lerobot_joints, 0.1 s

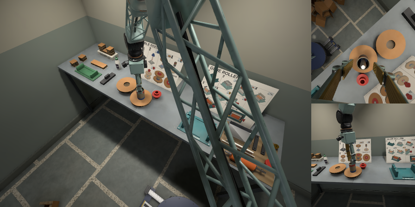R joints -54 54 86 0 40 104, 551 719 150, 0 0 -100, 76 64 0, 84. Torso joints 264. Base. Camera 42 250 864, 50 33 -80, 55 -84 0
{"j1.pos": -54.1, "j2.pos": 53.8, "j3.pos": 86.2, "j4.pos": 0.2, "j5.pos": 40.0, "j6.pos": 103.8, "grip.pos": 48, "t1.pos": 263.5, "forward.pos": 0.0, "left.pos": 0.0, "turn_left.pos": 0.0}

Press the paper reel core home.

{"j1.pos": -54.1, "j2.pos": 53.8, "j3.pos": 86.2, "j4.pos": 0.2, "j5.pos": 40.0, "j6.pos": 103.8, "grip.pos": 26, "t1.pos": 263.5, "forward.pos": 0.1, "left.pos": -0.2, "turn_left.pos": 0.0}
